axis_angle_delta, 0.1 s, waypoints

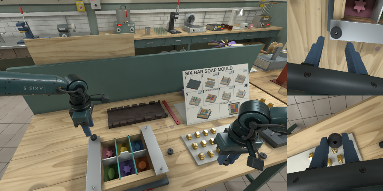R 370 -278 140, 0 -1 -100, -6 100 -1, 25. L 499 220 149, 0 0 -100, -99 -13 0, 40. Base. Head 0 36. Camera 117 0 594, 81 0 -59, 0 -100 0

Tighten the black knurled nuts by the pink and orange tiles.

right position: -0.1 9.0 0.0; rotation: 0.02 0.03 1.00 17.3; gripper: 0.1
left position: 0.1 -0.3 -0.4; rotation: -0.10 -0.13 0.99 2.1
base: 0.0 0.0 0.0
head: 0.2 -0.4
